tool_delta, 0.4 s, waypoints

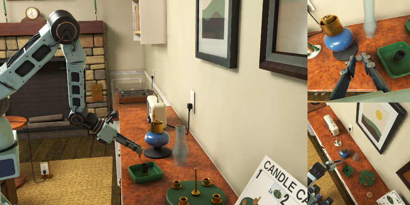R -86 477 1140, 77 60 21, 29 -3 -96, 23. Camera 542, -1 24 97, 100 3 0

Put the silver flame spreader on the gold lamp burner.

R652470460516506489490
